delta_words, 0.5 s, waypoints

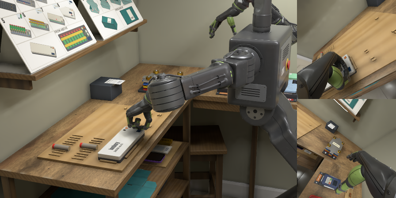R 331 454 2021, 0 100 0, -90 0 43, 96, tips 15 -12 123, 21 106 124, 4 106 125, -13 107 122, -28 104 102. L -55 685 1512, 0 100 0, 94 0 -35, 0, tips 17 -40 106, 19 -51 108, 6 -44 71, -10 -40 63, -22 -39 57. Base. Camera 721, -1 35 94, 100 3 0

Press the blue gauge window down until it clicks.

R right 1 tipaway 0 L right 2 down 17 near 1t501492496i501508495m500500495r500498496l501498497
